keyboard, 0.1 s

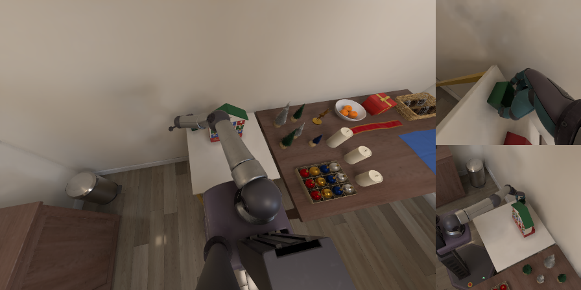R -192 897 693, 41 91 12, -29 0 96, 37, tips 15 11 124, 15 81 125, 7 44 73, -10 40 65, -21 39 58. Base. Camera 936, 0 87 50, 100 0 0

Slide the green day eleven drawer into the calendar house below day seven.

> r1 x16 thumb 0 2 0 index 0 -2 -1 middle 0 0 -2 ring 0 0 -1 little 0 1 -1
